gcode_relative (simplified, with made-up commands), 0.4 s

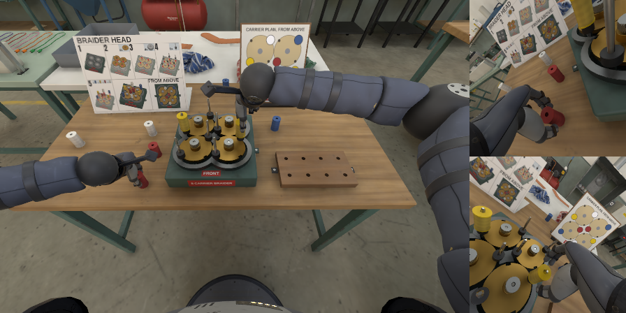R 586 -21 164, 1 2 -100, 100 4 1, 48, tips 15 15 125, 24 78 126, 7 78 125, -10 40 58, -22 40 53. L 456 308 45, 0 0 -100, -93 -37 0, 33, tips 15 -21 125, 24 -69 126, 6 -70 125, -10 -40 66, -22 -39 59. Base. Head 0 52. Camera 126 0 569, 62 0 -78, 0 -100 0

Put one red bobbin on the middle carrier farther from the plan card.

T1 G91 G1 X0.2 Y-54.8 Z26.0 A-0.3 B0.2 C0.0 S54.6
T1 M100 (ring) 0.1 0.1 2.7
T1 M100 (little) -0.5 0.1 1.4
T2 G91 G1 X0.0 Y0.0 Z0.0 A0.0 B0.0 C0.0 S14.0
T2 M100 (thumb) 0.0 -1.1 -0.4
T2 M100 (index) 0.3 2.0 -1.0
T2 M100 (middle) 0.0 4.5 0.0
